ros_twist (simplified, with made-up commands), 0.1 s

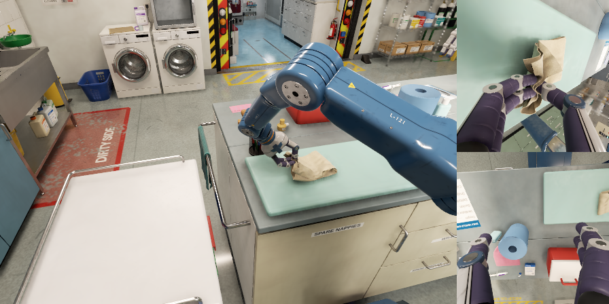R 546 -225 422, 0 0 -100, 0 100 0, 126, tips 0 -75 146, 12 74 147, -12 74 147. L 539 322 91, 3 -65 -76, 2 -76 65, 0, tips 0 11 146, 12 -2 141, -12 -2 142. Camera -136 678 676, 79 -15 -59, -21 -98 -3

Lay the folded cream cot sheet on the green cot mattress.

right_twist: {linear: {x: 0.000, y: 0.000, z: 0.000}, angular: {x: 0.00, y: 0.00, z: 0.00}}
right_gripper: {position: 0.126}
right_thumb: {thumb_x: 0.000, thumb_y: 0.000, thumb_z: 0.000}
right_index: {index_x: 0.000, index_y: 0.000, index_z: 0.000}
right_middle: {middle_x: 0.000, middle_y: 0.000, middle_z: 0.000}
left_twist: {linear: {x: -0.006, y: 0.047, z: -0.062}, angular: {x: 0.00, y: 0.00, z: 0.00}}
left_gripper: {position: 0.000}
left_thumb: {thumb_x: 0.000, thumb_y: 0.000, thumb_z: 0.000}
left_index: {index_x: 0.000, index_y: 0.000, index_z: 0.000}
left_middle: {middle_x: 0.000, middle_y: 0.000, middle_z: 0.000}
